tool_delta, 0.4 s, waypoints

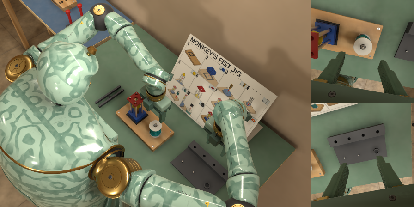R 212 961 482, -2 100 0, 67 1 -74, 52. L 6 991 633, 0 100 0, 68 0 -74, 62. Base. Camera 1158, 0 83 56, 100 -1 0

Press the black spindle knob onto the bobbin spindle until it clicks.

R500500500 L505442464500500492497
